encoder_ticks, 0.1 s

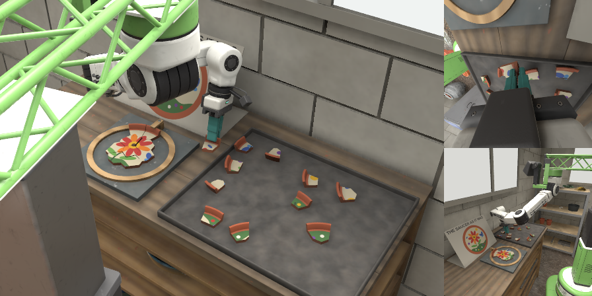R joints -60 62 99 94 -71 -99 -123, 695 43 959, -30 3 -95, 95 -9 -30, 8. Torso joints 593. Base. Camera -504 -438 1970, 72 27 -63, 36 -93 1
1365,2752,3176,3120,1243,924,651,8,593,0,0,2048

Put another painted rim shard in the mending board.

1282,2761,3168,3080,1234,935,669,0,594,0,0,2048
